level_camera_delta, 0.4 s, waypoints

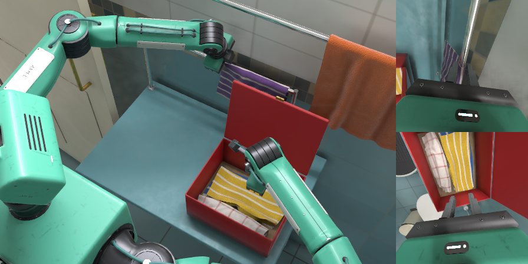R 165 1091 586, 11 98 18, 49 -21 85, 32. L 71 1029 984, 24 89 38, 45 -45 77, 21. Base. Camera 1328, -1 82 57, 100 1 0

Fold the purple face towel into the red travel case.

R500500500 L500500500500500500494 B500500500
